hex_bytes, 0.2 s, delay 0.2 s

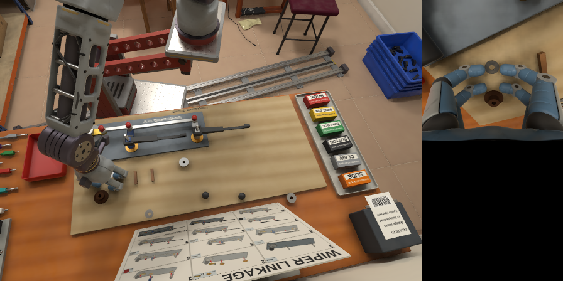R -272 702 212, 0 100 0, 98 0 -19, 22, tips 19 -19 130, 18 19 130, -18 19 130, -18 -19 130. Base. Camera 1508, 5 89 45, 100 -5 0

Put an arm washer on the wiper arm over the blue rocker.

800800800800800800E6B8008008008007ED8008007EE7FF8008127FF800800800
